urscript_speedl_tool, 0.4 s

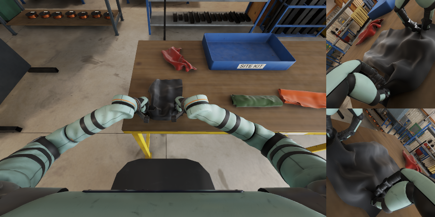R 71 526 308, -3 100 1, -25 -1 97, 0, tips 13 32 104, 19 44 105, 4 45 105. L -86 526 308, 3 100 1, -30 2 -95, 1, tips 13 -32 103, 18 -45 104, 4 -46 104. Base. Head 0 55. Camera 556, 0 86 52, 100 0 0

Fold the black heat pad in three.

speedl(in_tool([-0.007, 0.008, -0.018, -0.02, 0.00, 0.19]), a=5) # right
rq_move(255) # right
set_thumb([0.000, 0.000, 0.000]) # right
set_index([0.000, 0.000, 0.000]) # right
set_middle([0.000, 0.000, 0.000]) # right
speedl(in_tool([-0.015, -0.003, -0.019, 0.00, 0.00, -0.24]), a=5) # left
rq_move(255) # left
set_thumb([0.000, 0.000, 0.000]) # left
set_index([0.000, 0.000, 0.000]) # left
set_middle([0.000, 0.000, 0.000]) # left
set_base([0.000, 0.000, 0.000])
set_head([0.00, 0.00])
